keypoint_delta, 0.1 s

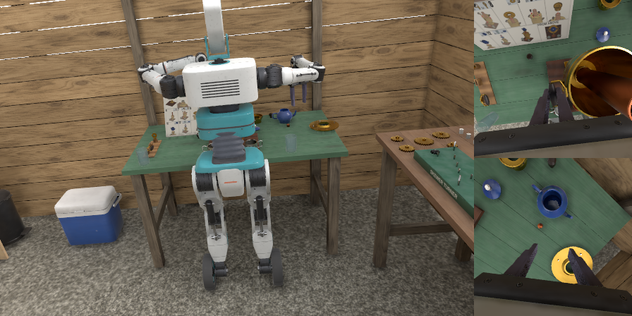R 315 721 2146, 0 100 0, 86 0 50, 76. L -233 624 1986, 0 100 0, 100 0 1, 17. Base. Camera 1619, -4 45 89, 100 10 0

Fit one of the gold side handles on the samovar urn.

R500500500 L500503501483500501515500501 B500500500
